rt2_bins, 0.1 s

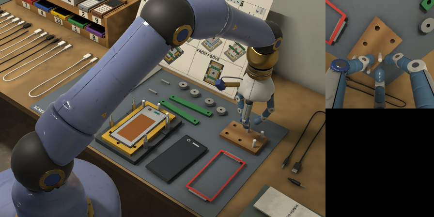R 589 -152 56, 0 0 -100, 98 18 0, 21, tips 0 -19 146, 16 9 147, -16 9 146. Base. Camera -268 -530 865, 60 47 -65, 63 -78 2

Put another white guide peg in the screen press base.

0 128 128 124 128 128 128 234 128 129 128 127 127 128 129 128 128 128 128 128
